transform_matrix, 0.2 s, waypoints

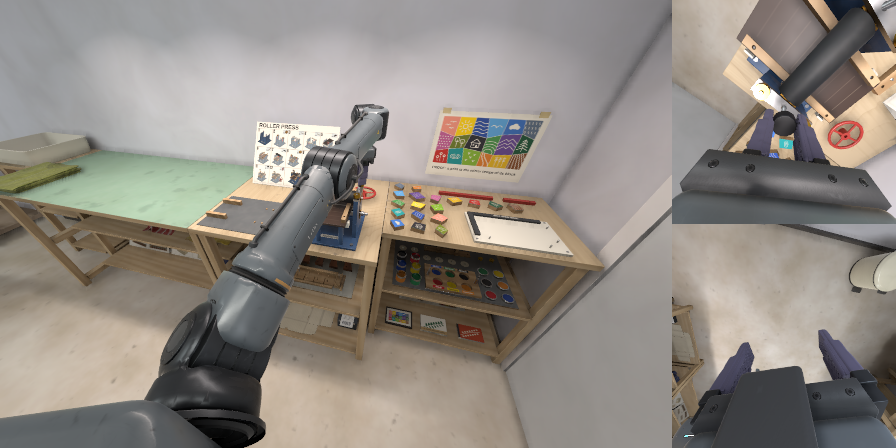R 420 -330 260, 0 0 -100, 0 -100 0, 94. L 350 836 237, 0 1 -100, -18 98 1, 30. Base. Head 83 36. Camera 171 87 601, 10 80 -59, 99 -12 0
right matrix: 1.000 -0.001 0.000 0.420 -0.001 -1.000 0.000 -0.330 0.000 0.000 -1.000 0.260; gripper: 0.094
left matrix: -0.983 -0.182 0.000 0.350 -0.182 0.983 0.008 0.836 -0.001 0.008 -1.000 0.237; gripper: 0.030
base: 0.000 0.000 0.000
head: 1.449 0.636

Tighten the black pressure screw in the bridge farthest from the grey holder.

right matrix: 1.000 0.000 0.001 0.420 0.000 -1.000 0.000 -0.330 0.001 0.000 -1.000 0.260
left matrix: -0.994 -0.107 0.000 0.350 -0.107 0.994 0.008 0.836 -0.001 0.008 -1.000 0.235; gripper: 0.022
base: 0.000 0.001 0.000
head: 1.448 0.637
